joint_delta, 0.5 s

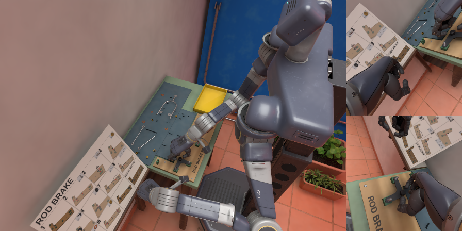R joints -29 20 -39 88 -6 -72 31, 337 177 26, 0 0 -100, 77 64 0, 16, tips 17 26 106, 17 68 108, 6 44 74, -10 41 65, -21 40 59. L joints -67 -52 84 102 75 -63 -41, 362 398 65, 0 0 -100, -91 42 0, 8, tips 18 -30 106, 18 -64 108, 6 -43 74, -10 -40 66, -22 -39 60. Torso joints 656. Base. Camera 138 705 1005, 26 -59 -76, -92 -39 0

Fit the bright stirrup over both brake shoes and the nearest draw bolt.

R496515504526510462496501t500500500i500501500m500500500r500499501l500500500 L500500500500500500500501t501500500i501501500m500500500r500500499l500500499 B500500500
